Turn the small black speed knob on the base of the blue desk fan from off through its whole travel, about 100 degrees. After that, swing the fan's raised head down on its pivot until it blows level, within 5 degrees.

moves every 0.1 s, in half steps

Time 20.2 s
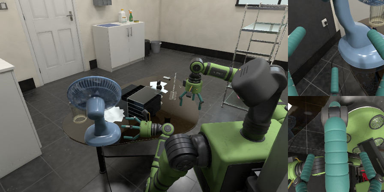C529 R564632462500600500599500510102e628591440 L472650436401500511510471595102e511684371

hold
hold
hold
R519502501 L475506509e511502499
R539502504 L449510519e505502502
R564502508 L419512527e487496505
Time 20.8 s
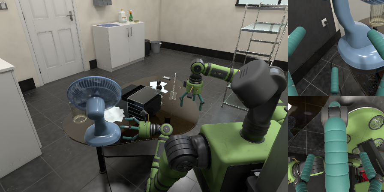C529 R566633462500600500599500510102e630591440 L469652437401500510510471595102e512685371

R579502511 L401514532e466488509
R591500511 L388512532e450482509
R597500510e591490491 L380510530e446480509
R600500511e591488486 L378506527e444478510
R597500510 L379506521e446476509
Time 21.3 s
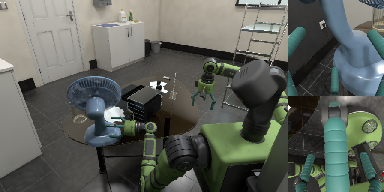C529 R583633464500600501599500510102e647591439 L449654443401500510510471595102e504682373

R587500509 L399504515e454478507
R573500508 L425502509e465482503
R549500505 L455500505
hold
R510502501
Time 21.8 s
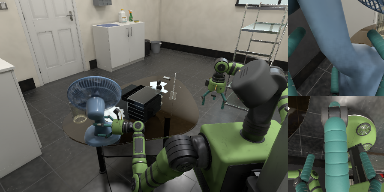C529 R596633465500600500599500510102e658591436 L435654445401500510510471595102e497679374

hold
hold
hold
R500500500 L500500500500500500460
L500500500500500500460
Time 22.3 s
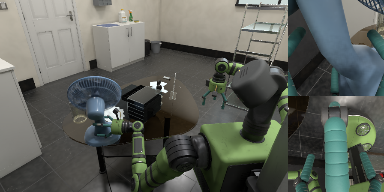C529 R596633465500600500599500510102e658592436 L434654445401500511510471595099e497679374

L500500500500500500460
L501500502500500500460
L501500502500500500478
hold
hold
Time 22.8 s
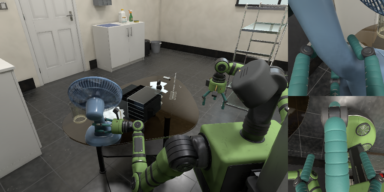C529 R596633465500600500599500510102e658591436 L434654445400500509509472596052e497679375

L500504500
hold
R500500500
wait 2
L497504499502508499500
L496504500502512499500
L493504499502520499500
L491504500503524501490
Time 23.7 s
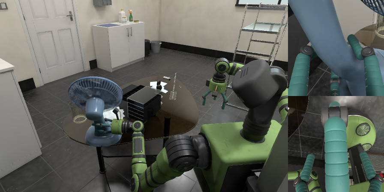C529 R596633465500600500599500510102e658591436 L434654445401501512512472595052e497679373

L488504500503528501500
L487504501503530501500
L485504502503532501500
L487504501503532501500
L488504502503532501500
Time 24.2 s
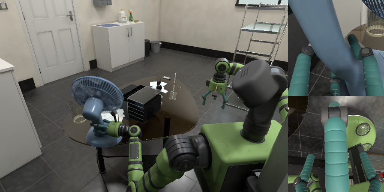C529 R596633465500600500599500510102e658592436 L433654445404501527526472592050e493679363

L489504504502530499504e466484439
L490504503502528499500
L491504505502524499500
hold
hold
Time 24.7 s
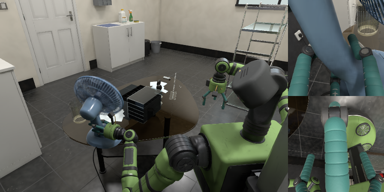C529 R596633465500600500599500510102e658592436 L431654445410501543541471586049e488676354

hold
hold
hold
L499504503501504502538
hold
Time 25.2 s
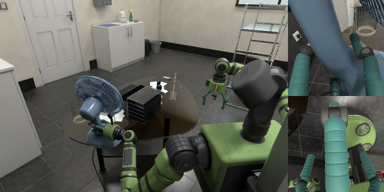C529 R596633465500600500599500510102e658592436 L431654445411501545543471585061e487676353

hold
hold
L500498500500500500500
hold
L507498496
L521500488
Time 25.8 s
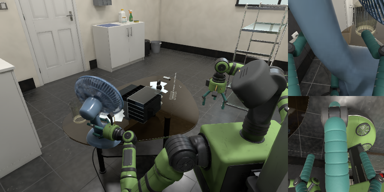C529 R596633465500600500599500510102e658592436 L431654445411500546544471585087e487676353

L540500478
L560502467
L568504462
L568504462e532514466
L553504471
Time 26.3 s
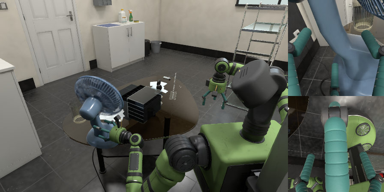C529 R596633465500600500599500510102e658592436 L441655440411500546544471585087e492678348

L533502482
hold
hold
hold
hold
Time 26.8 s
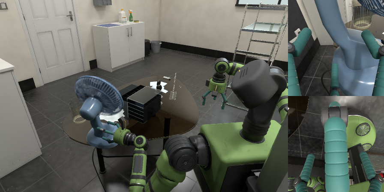C529 R596633465500600500599500510102e658592436 L445655437411500546544471585087e494679346

L520504516500500500460
L542506534499498498460
L568512552496490493460
L581514560490482485460
L584514561485472476479
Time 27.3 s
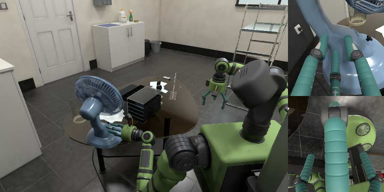C529 R596633465500600500599500510102e658592436 L453657443409504542539471587031e500683355

L575514557479464470500e581506663
L561514556476460465500
L543516556474458462500
L521518559474456462500e576452662
L501518559474456462500e577434656
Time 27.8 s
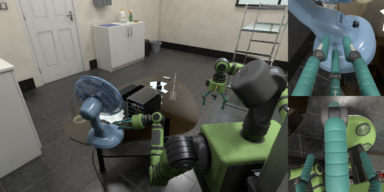C529 R596633465500600500599500510102e658592436 L464660455406531511506482598026e515681386

L484520557475458459500e573418649
L474520556475460459500e555400641
L467522557475462459500
L463522557476462461500
L460518552481466465500
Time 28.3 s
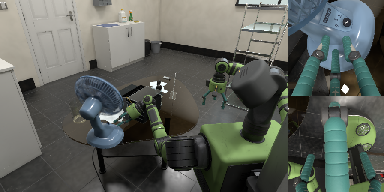C529 R596633465500600500599500510102e658592436 L458664467418553479476501597026e524662414

L461516545485472472500
L471510530491482480500
hold
hold
hold
